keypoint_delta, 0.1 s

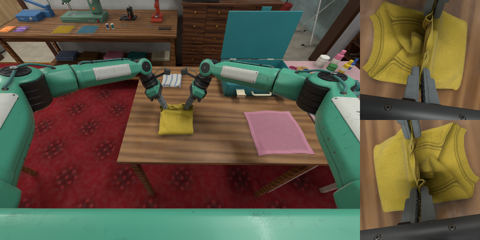R 34 553 519, -44 87 -21, 1 23 97, 5. L -74 555 523, 43 87 -23, -1 -25 -97, 5. Base. Head 0 52. Camera 631, 0 79 62, 100 0 0

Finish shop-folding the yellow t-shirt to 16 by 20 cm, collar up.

R499512515500499501500498492 L499511514500501503500499494 B500500500
